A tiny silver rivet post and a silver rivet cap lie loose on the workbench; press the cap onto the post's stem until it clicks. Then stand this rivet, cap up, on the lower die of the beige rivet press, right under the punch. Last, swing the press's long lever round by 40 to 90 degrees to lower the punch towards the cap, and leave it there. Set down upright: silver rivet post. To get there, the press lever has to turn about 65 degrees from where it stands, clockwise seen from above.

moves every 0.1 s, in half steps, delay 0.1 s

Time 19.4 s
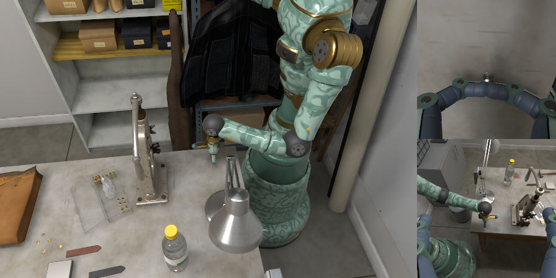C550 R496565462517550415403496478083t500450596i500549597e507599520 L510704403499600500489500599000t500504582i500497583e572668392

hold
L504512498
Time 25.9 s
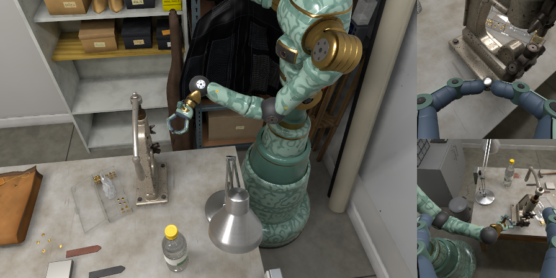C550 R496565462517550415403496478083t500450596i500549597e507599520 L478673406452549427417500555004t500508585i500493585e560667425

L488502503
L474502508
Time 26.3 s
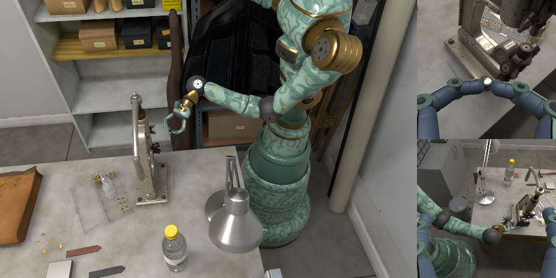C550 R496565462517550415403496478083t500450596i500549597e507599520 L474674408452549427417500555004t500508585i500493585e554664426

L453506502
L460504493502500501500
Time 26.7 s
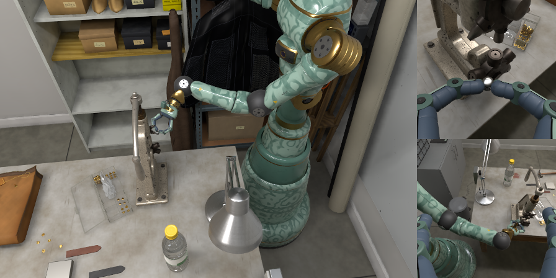C550 R496565462517550415403496478083t500450596i500549597e507599520 L464675408452549428417500555004t500508585i500493585e546659426

L491500488
hold
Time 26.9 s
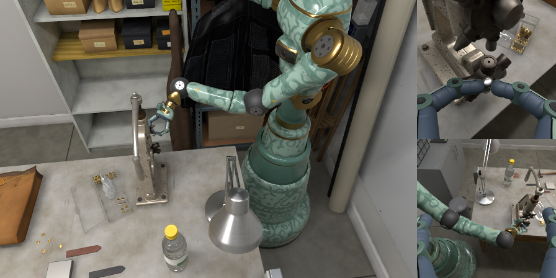C550 R496565462517550415403496478083t500450596i500549597e507599520 L462676406452549428417500555004t500508585i500493585e545658425

hold
hold
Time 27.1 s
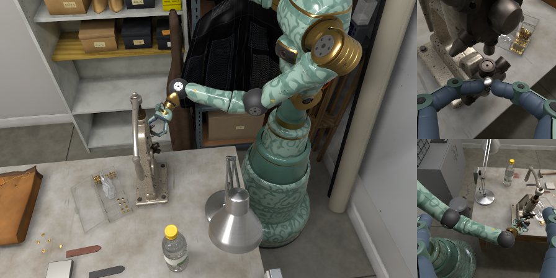C550 R496565462517550415403496478083t500450596i500549597e507599520 L462676406452549428417500555004t500508585i500493585e545658425

Lt500498499i500505497
hold
hold
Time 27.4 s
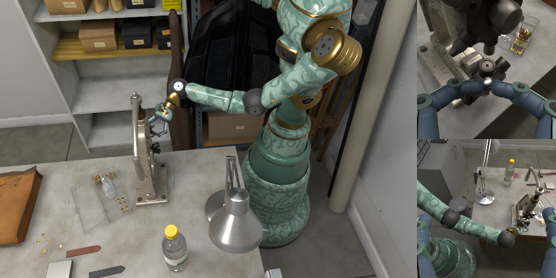C550 R496565462517550415403496478083t500450596i500549597e507599520 L462676406452549428417500555004t500509585i500494585e545658425

hold
hold
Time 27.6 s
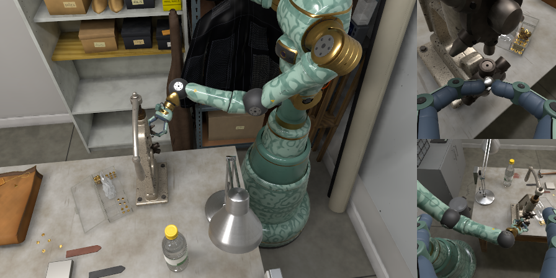C550 R496565462517550415403496478083t500450596i500549597e507599520 L462676406452549428417500555004t500509585i500494585e545658425

hold
L498498489
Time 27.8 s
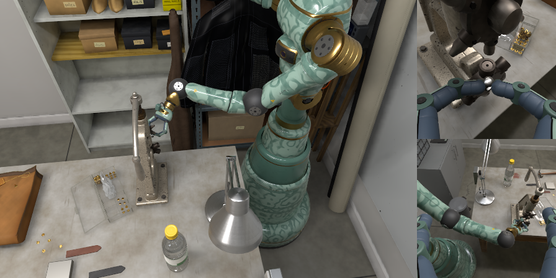C550 R496565462517550415403496478083t500450596i500549597e507599520 L462676406452549428417500555004t500509585i500494585e545658425

L493500482
L493502482
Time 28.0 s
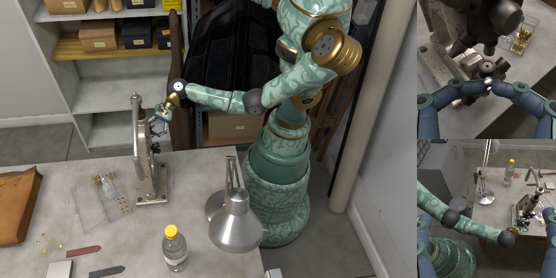C550 R496565462517550415403496478083t500450596i500549597e507599520 L461676405452549428417500555004t500509585i500494585e544657424

L495500484
L495500484
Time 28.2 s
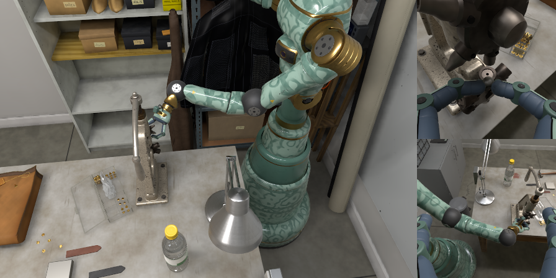C550 R496565462517550415403496478083t500450596i500549597e507599520 L460676403452549428417500555004t500509585i500494585e543657424

L495500486
hold
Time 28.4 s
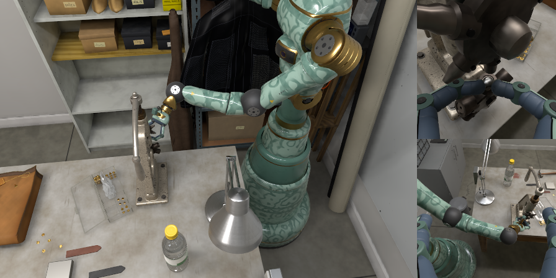C550 R496565462517550415403496478083t500450596i500549597e507599520 L459676402452549428417500555004t500509585i500494585e543656423

L502500497
L503502500
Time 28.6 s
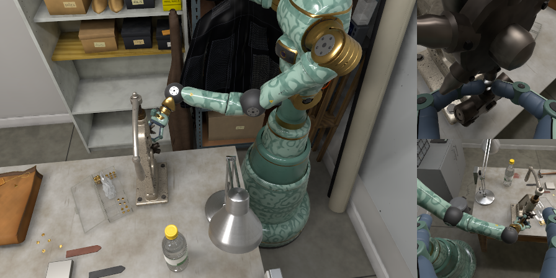C550 R496565462517550415403496478083t500450596i500549597e507599520 L459676401452549428417500555004t500509585i500494585e543656423

L503502500
hold
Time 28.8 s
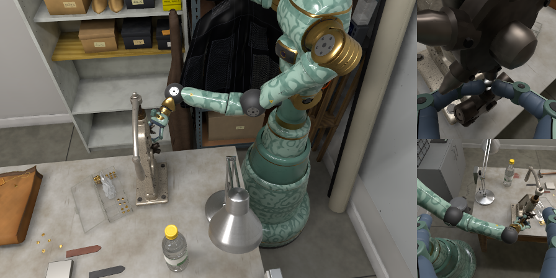C550 R496565462517550415403496478083t500450596i500549597e507599520 L459677401452549428417500555004t500509585i500494585e542656423

L504500498
hold
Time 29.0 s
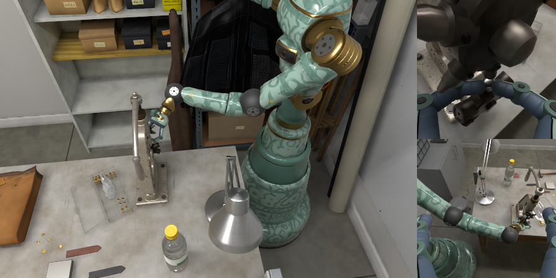C550 R496565462517550415403496478083t500450596i500549597e507599520 L459677401452549428417500555004t500509585i500494585e542656423

hold
Li500503499
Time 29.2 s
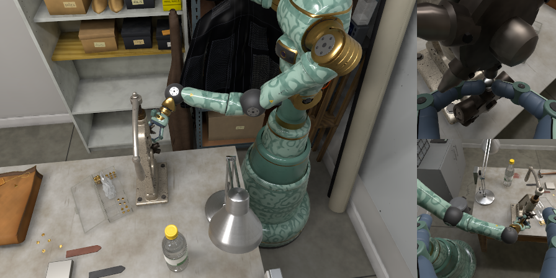C550 R496565462517550415403496478083t500450596i500549597e507599520 L459677401452549428417500555004t500509585i500494585e543656423

Lt500499500i500501500
Lt500501500i500499500
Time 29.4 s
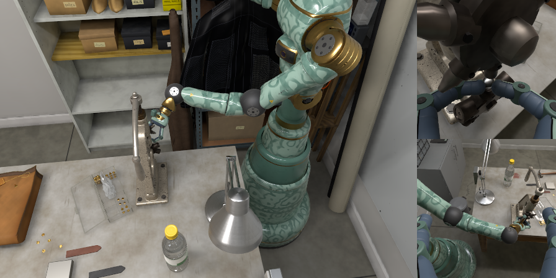C550 R496565462517550415403496478083t500450596i500549597e507599520 L459677401452549428417500555004t500509585i500494585e543656423

Lt500504500i500497500
Lt500506500i500494500
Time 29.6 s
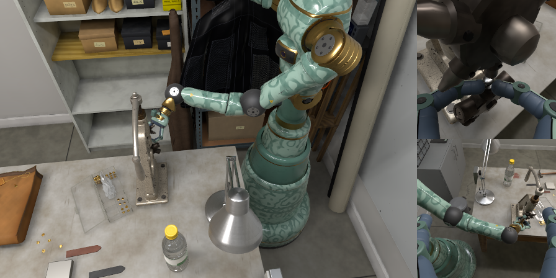C550 R496565462517550415403496478083t500450596i500549597e507599520 L459677401452549428417500555004t500509585i500494585e543656423

Lt500504500i500494500
Lt500501499
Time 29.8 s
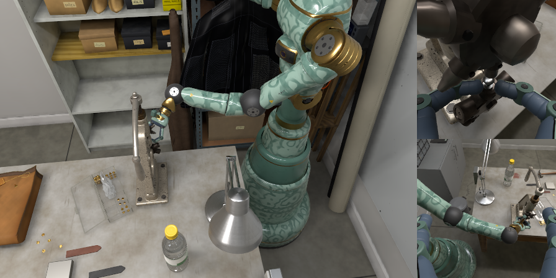C550 R496565462517550415403496478083t500450596i500549597e507599520 L459677401452549428417500555011t500513585i500491585e543656423

hold
hold
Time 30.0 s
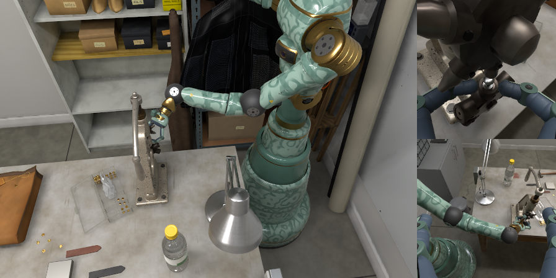C550 R496565462517550415403496478083t500450596i500549597e507599520 L459677401452549428417500555015t500513584i500488585e543656423

hold
L503498500
L510498507
L517496518
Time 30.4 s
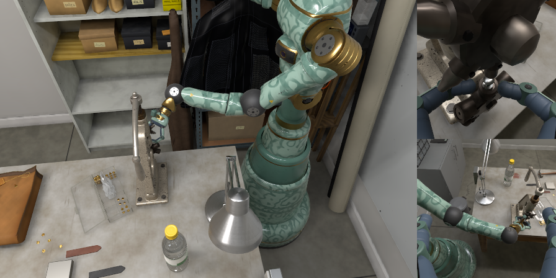C550 R496565462517550415403496478083t500450596i500549597e507599520 L459677402452549428417500555015t500513584i500488585e543656423

L526496529
L535496534
